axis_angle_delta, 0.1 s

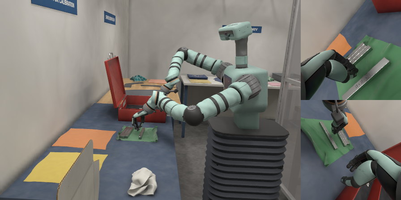R 487 -56 99, -8 -2 -100, 96 27 -8, 24, tips 13 21 104, 18 58 105, 3 58 105. L 587 108 36, 0 1 -100, -100 4 0, 0, tips 11 -37 103, 20 -42 105, 3 -41 105. Base. Camera 457 1514 528, 5 -97 -23, -100 -6 4

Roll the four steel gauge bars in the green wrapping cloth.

right position: 0.0 0.0 0.0; gripper: 2.4; thumb: 0.0 0.0 0.0; index: 0.0 0.0 0.0; middle: 0.0 0.0 0.0
left position: 0.3 -0.1 0.3; gripper: 0.0; thumb: 0.0 0.0 0.0; index: 0.0 0.1 0.0; middle: 0.0 0.0 0.1
base: 0.0 0.0 0.0
